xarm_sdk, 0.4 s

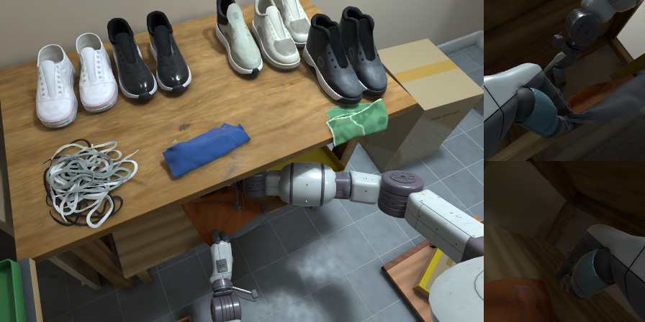R 969 210 433, 43 36 -83, 64 53 56, 0, tips 18 54 150, 32 64 155, 5 65 155. L 754 214 373, 78 -20 -60, -58 15 -80, 0, tips 21 -48 154, 31 -65 156, 6 -63 154. Base. Camera 342 344 1495, 50 -25 -83, -43 -90 1
right.set_servo_cartesian([968.9, 209.8, 433.4, 146.0, -0.3, 129.8])
right.set_gripper_position(0)
right.move_thumb(18.3, 54.4, 150.4)
right.move_index(31.8, 63.8, 154.8)
right.move_middle(4.7, 64.6, 154.8)
left.set_servo_cartesian([754.4, 214.0, 372.6, -126.6, 0.0, -104.3])
left.set_gripper_position(0)
left.move_thumb(21.0, -47.6, 153.8)
left.move_index(31.1, -64.6, 155.6)
left.move_middle(5.9, -63.1, 154.3)
base.move(0.0, 0.0, 0.0)

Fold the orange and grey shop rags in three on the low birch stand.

right.set_servo_cartesian([949.2, 188.7, 437.5, 148.2, 0.0, 122.2])
right.move_thumb(20.9, 59.4, 148.1)
right.move_index(31.5, 58.7, 152.5)
right.move_middle(4.6, 61.6, 153.1)
left.set_servo_cartesian([754.7, 214.3, 370.5, -126.7, 0.0, -104.2])
left.move_thumb(23.7, -69.0, 146.2)
left.move_index(29.0, -47.4, 148.5)
left.move_middle(6.5, -57.4, 151.5)
base.move(0.2, 0.2, 0.0)
